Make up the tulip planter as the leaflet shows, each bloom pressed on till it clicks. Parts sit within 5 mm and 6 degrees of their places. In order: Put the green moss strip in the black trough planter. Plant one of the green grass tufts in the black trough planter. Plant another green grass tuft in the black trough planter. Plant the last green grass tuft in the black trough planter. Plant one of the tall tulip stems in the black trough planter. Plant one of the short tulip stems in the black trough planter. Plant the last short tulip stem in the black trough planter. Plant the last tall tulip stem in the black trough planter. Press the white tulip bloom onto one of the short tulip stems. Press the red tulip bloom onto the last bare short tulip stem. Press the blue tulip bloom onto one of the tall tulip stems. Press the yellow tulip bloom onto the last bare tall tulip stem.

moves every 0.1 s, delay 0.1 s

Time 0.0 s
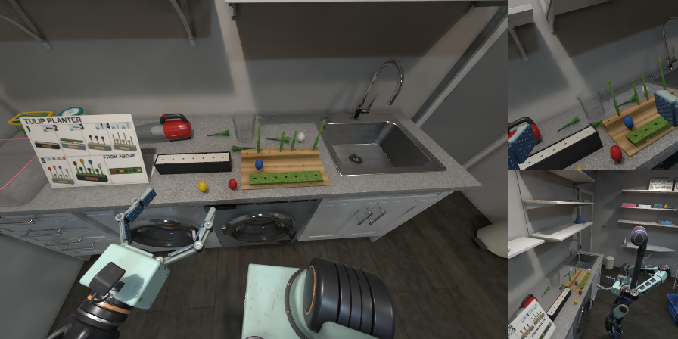C550 R460586298530508595595504470138e502555176

hold
R498498499
R491492498500498502500
R479481494499495505500
R468467490499491507500e511489501
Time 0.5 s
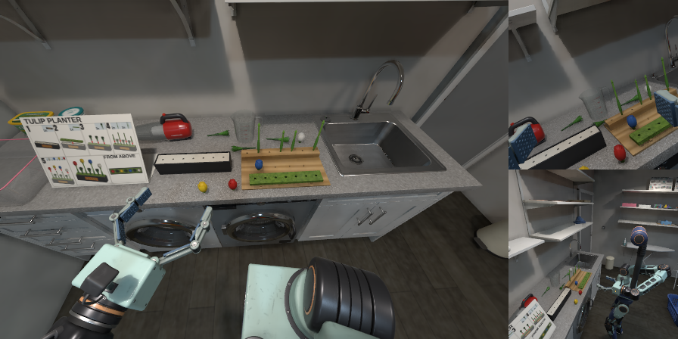C550 R455582296527509596596508473138e503552177

R459451485500488510500e514488501
R455432480501486512500e517484503
R456413477503485514500e520480505
R463395474505484516500e522479506
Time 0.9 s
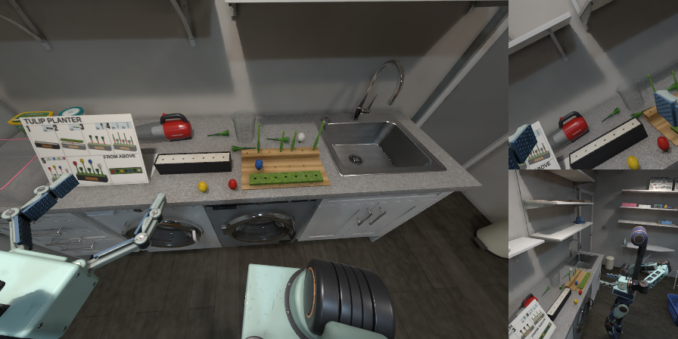C550 R436552288505511599596525492138e511545179

R476385470506483518500e525480506
R488380463506482520500e529483505
R501381458506482521500e530487504
R514384457507482522500e530489504
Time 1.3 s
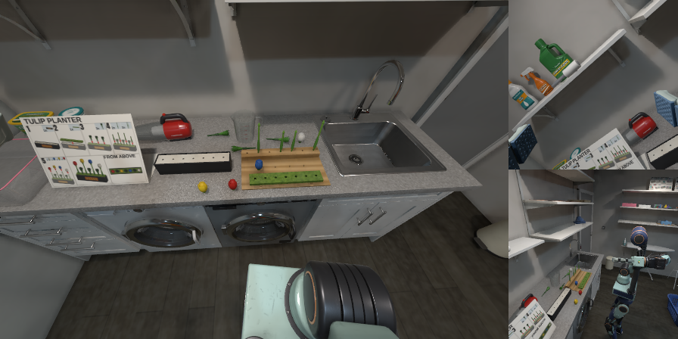C550 R430501273477502597584552519138e523536182

R528388459508484521500e529491504
R539395462508486519500e526492505
R544407467508488517500e523493505
R543425475508491515500e519495504
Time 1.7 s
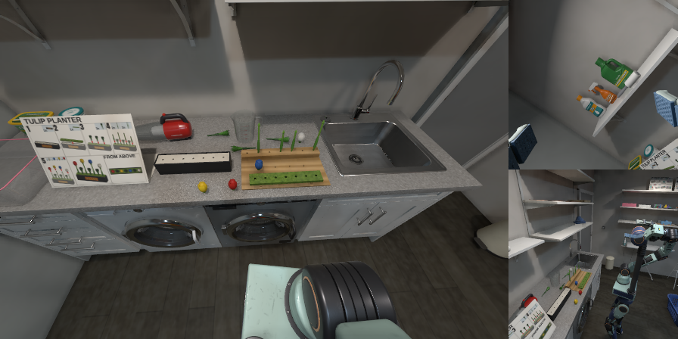C550 R445456256458484590560569540138e534530185

R538442481507494512500e515497503
R529460486506496509500e510499502
R517477491504498505500e505501500
R507491497
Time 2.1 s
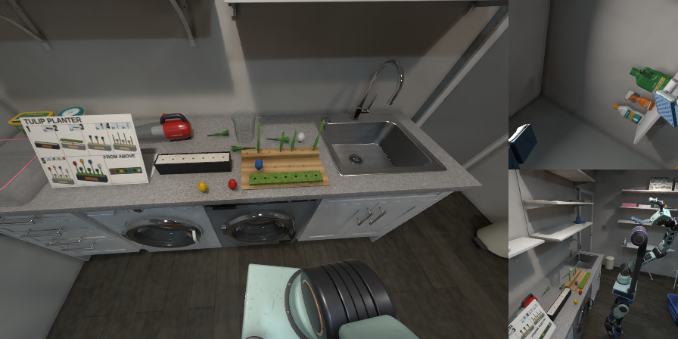C550 R458436250455472585547573549138e539529187

R501498499501500501500
hold
hold
hold
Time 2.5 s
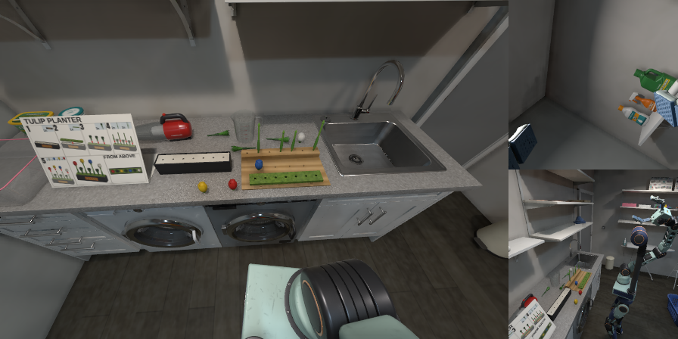C550 R458436249455471584546573550138e539529187

R502500503499500501500
R509500510496500503500
R519500520492500506500
R529501532488499509500
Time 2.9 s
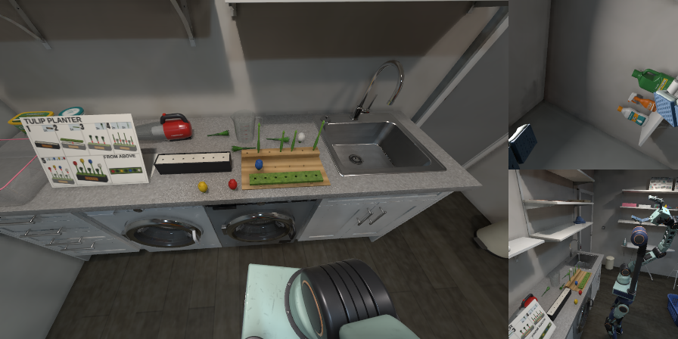C550 R463436254457474586543578546138e541528188

R538504544484499512500
R544509554480499514500e521486519
R546516562475500516500e523483524
R548525570472501518500e521482527
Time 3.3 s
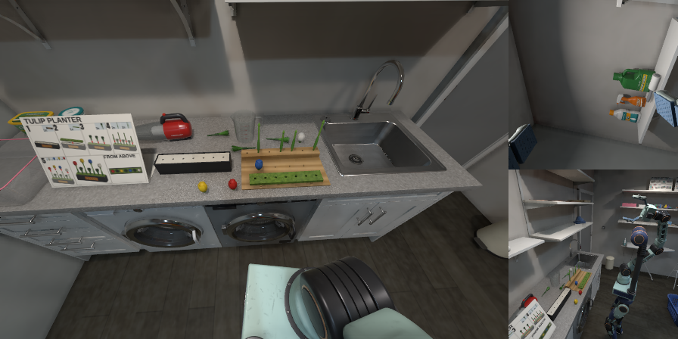C550 R481440276459491591523595520138e550522195

R547536576468502519500e521483530
R542547577466502518500e520483533
R536557576464504518500e517482536
R529564569463506517500e514484537
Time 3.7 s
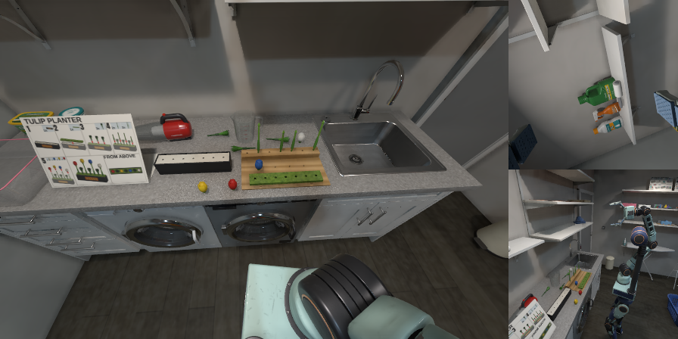C550 R500460309459525588494595470138e560515209

R523571561463507515500e510485538
R518574552464508512500e506486538
R513573541465509510500e503487537
R508571532466510508500e500488536
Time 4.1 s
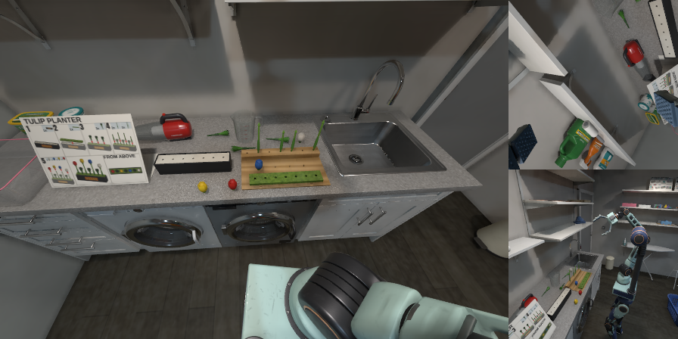C550 R509492333458561568471561427138e564509226

R506567524468510506500e497490533
R504560515471510504500e495492529
R503552508475510502500e494493525
R502544504478509501500e493494521
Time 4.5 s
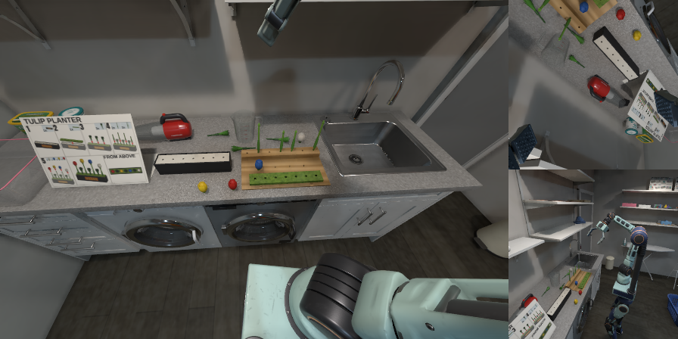C550 R511519341461582541455521413138e563505239

R502533502483507500500e493496516
R502526500487506500500e494497512
R501518499491504500500e496498508
R501508499496502500500e498499504
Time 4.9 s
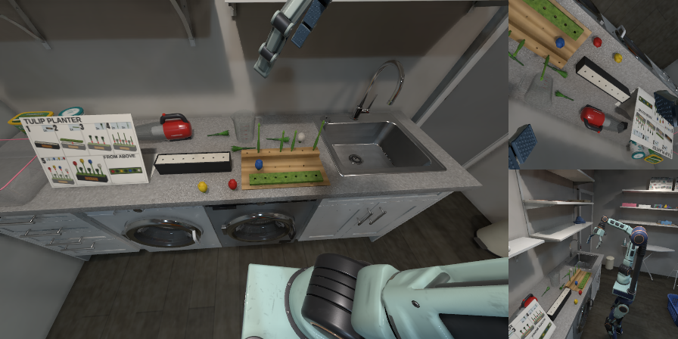C550 R512531341463589526447503415138e560504245

R500502499499501499500e499500502
hold
R500500500500500500500
hold
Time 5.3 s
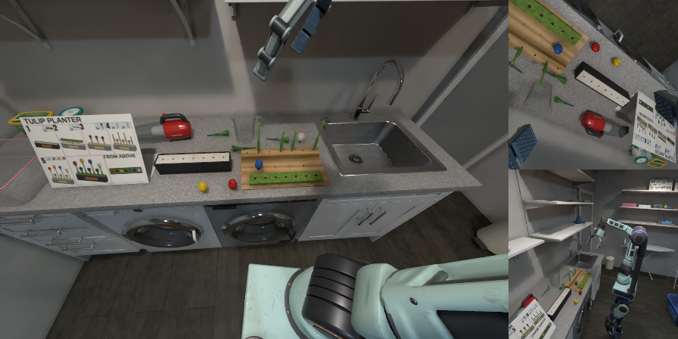C550 R512531341463590525446502416138e560504245

hold
R499500501
R498501501499502500500
R498503502498504499500
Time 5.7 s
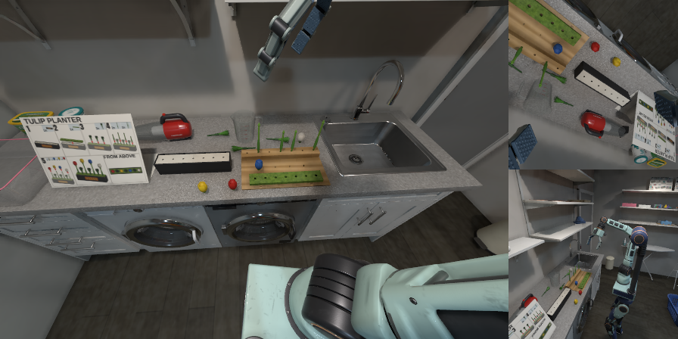C550 R512532341464590525445501416138e560504246

R497505503498505499500e488496500
R495507505497507499500e484495501
R495510507496509498500e481495503
R495513509495511498500e479496506
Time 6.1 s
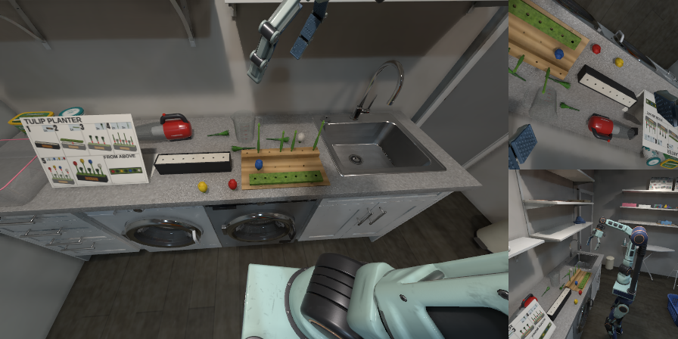C550 R510536344469592524435498424138e553502246

R495516511493513499500e477496508
R496519513492514499500e475496511
R497524515492515498500e474496514
R499529517491517499500e474498518
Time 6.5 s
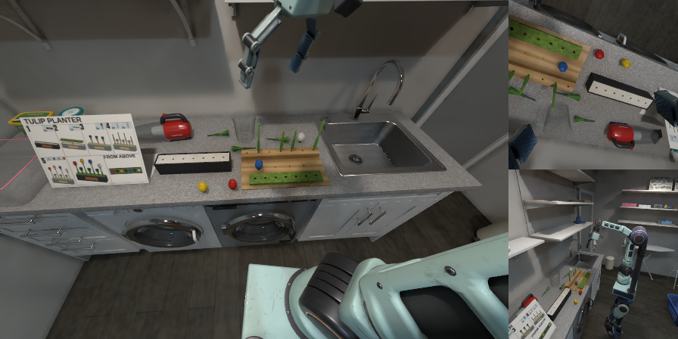C550 R508545350476595519420491441138e542500252

R501532519490519500500e476499523
R504537521489520500500
R507541521487521500500
R511545521486522501500e485505536
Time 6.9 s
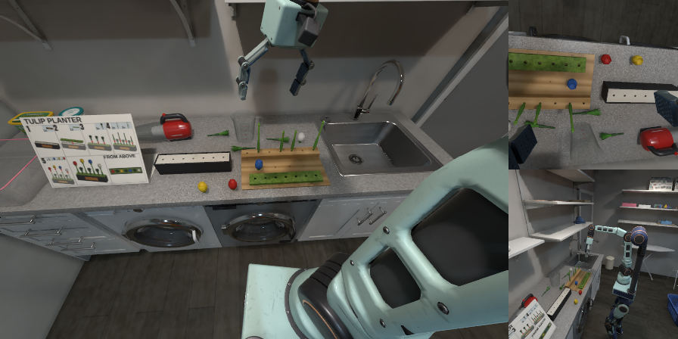C550 R510560358479597509407483467138e532500264

R515549521486523502500e491507539
R519550519486524503500e497510539
R520551516485525504500e502512540
R523553514484526505500e508514542
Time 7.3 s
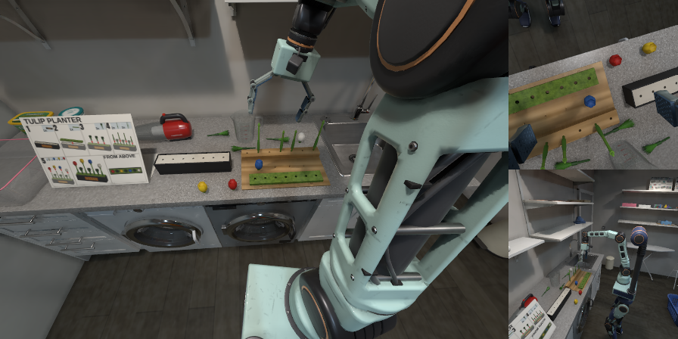C550 R518582366475597495403476508138e531505283

R525554512484527505500e515516541
R526553508484526506500e521518538
R525550505485525507500e526520534
R525548503485526508500e531521531
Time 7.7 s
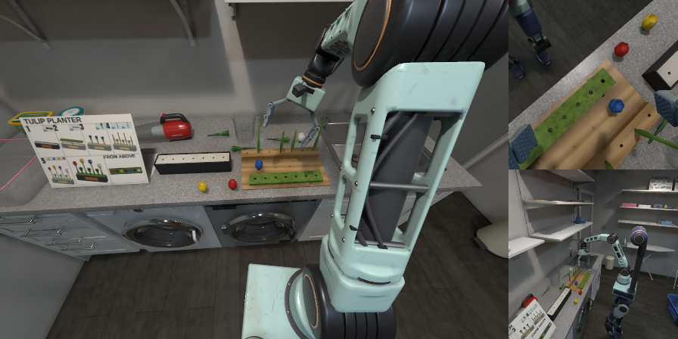C550 R529605370461591483418474551138e540513300

R524544501485525509500e534521526
R522540498486524509500e536522522
R520536498486523509500e537522516
R518532498488522509500e536522512
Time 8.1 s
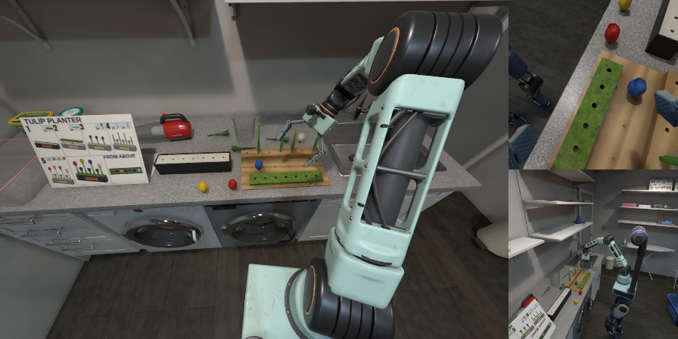C550 R538624370442579481447481583138e556523310

R517529497488521509500e536521508
R515524497489518509500e534520505
R513520498491516508500e531518502
R511517498492515508500e528517499
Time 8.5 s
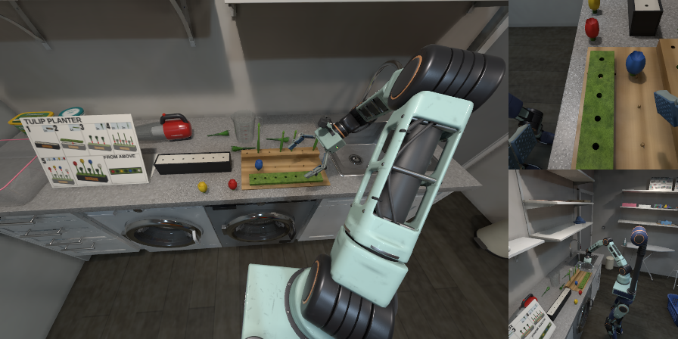C550 R545635368427567488475491596138e571533313

R509514498493513507500e524515498
R508511498494511506500e520513497
R506508499495508505500e516510497
R505505499497506503500e512507498
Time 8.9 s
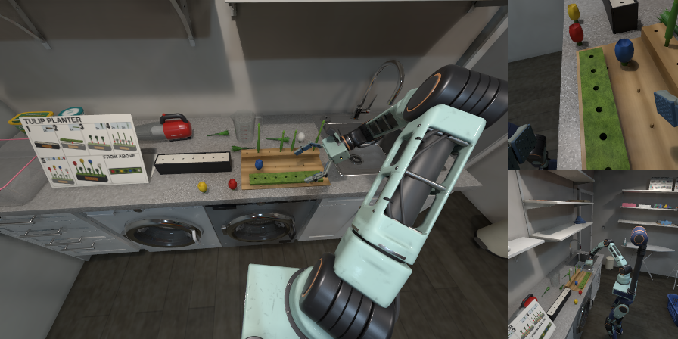C550 R549640368419558495493499600138e580539312

R503503500498503502500e507504498
hold
R500501500500500500500
hold
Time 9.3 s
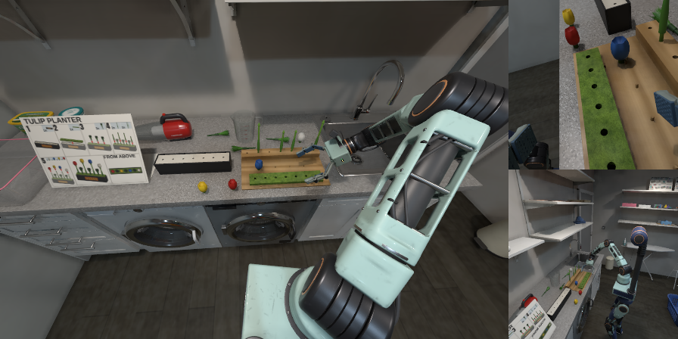C550 R550641368418557496495500600138e582540311

hold
R494508500500500500460
R487516501500500500460
R482519501500500500460
R482520500500500500460
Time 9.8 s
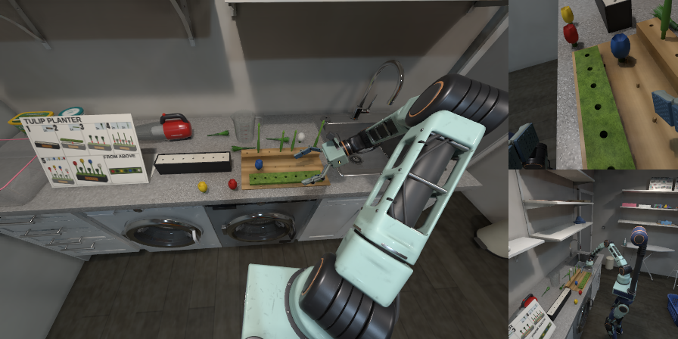C550 R546645368418557496495500600124e582542314

R485516500500500500462
R488511500
R490508500
R491506499
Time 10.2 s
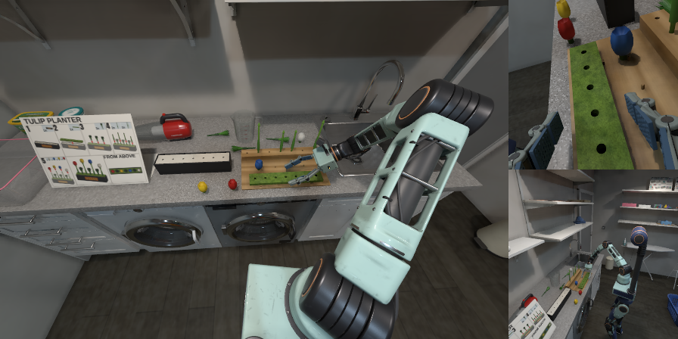C550 R539651368418557496495500600080e581545316

R495504500
hold
R500500500
R500500500500500500466
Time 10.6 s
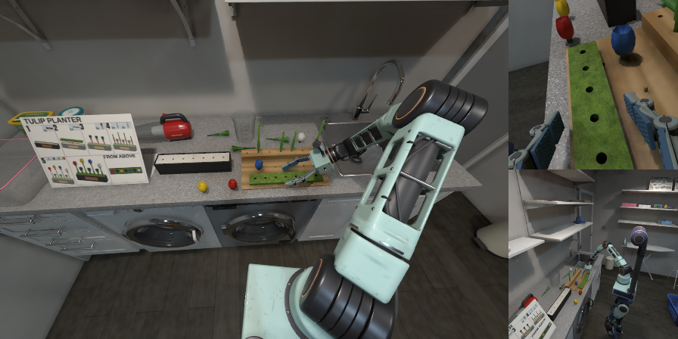C550 R538653368418557496495500600079e580545317

R500500500
hold
hold
hold
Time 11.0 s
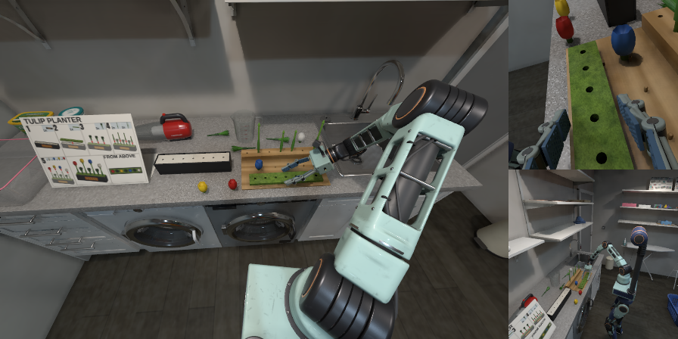C550 R538653368418557496495500600055e580545317

hold
R500498500
R500491500
R500485500
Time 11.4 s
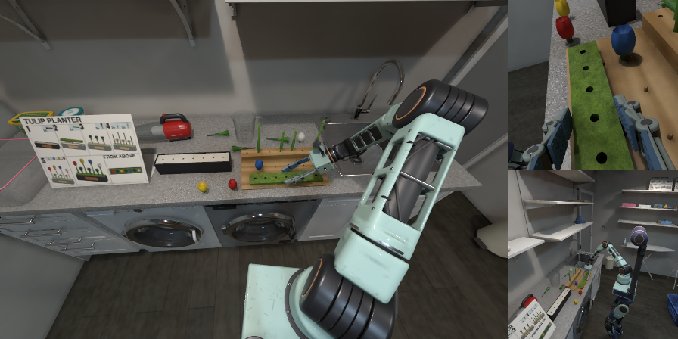C550 R538652368418557496495500600055e580544316

R500483500
R500486500
R500491500
hold
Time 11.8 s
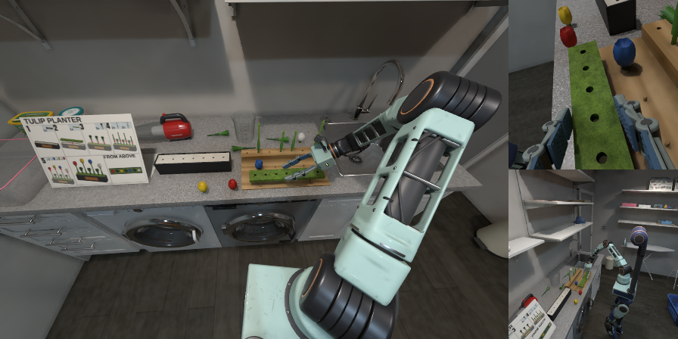C550 R538646368418557496495500600055e579540314

hold
hold
R492493500500500501500
R481485499500499503500
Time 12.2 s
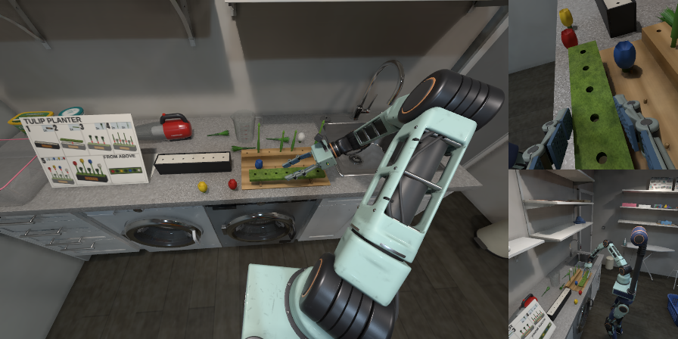C550 R536644368418556496495500600055e578539314

R468479499500499503500
R459478499500499504500
R454482502
R450487504500500502500
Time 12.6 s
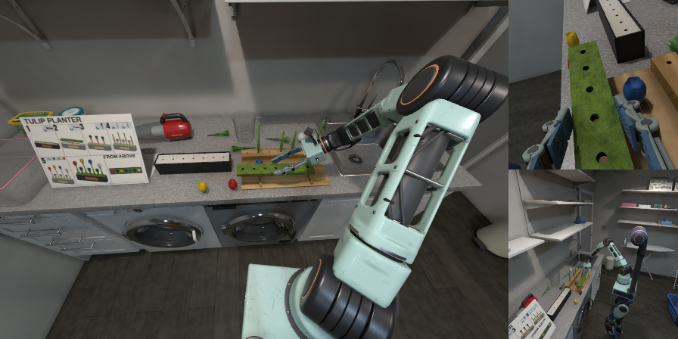C550 R520635368415553495494500600055e572533313

R449491505
R450494505500501500500
R449494506500501499500
R448495506500501498500
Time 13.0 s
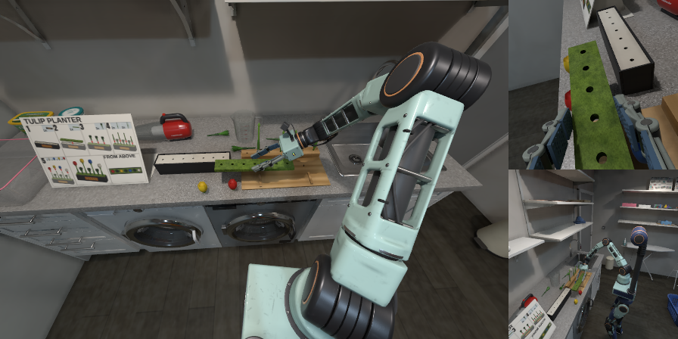C550 R497632371415553495494500600055e563531315

R449496506
R449496506501501498500
R449497506
R449497506500501498500
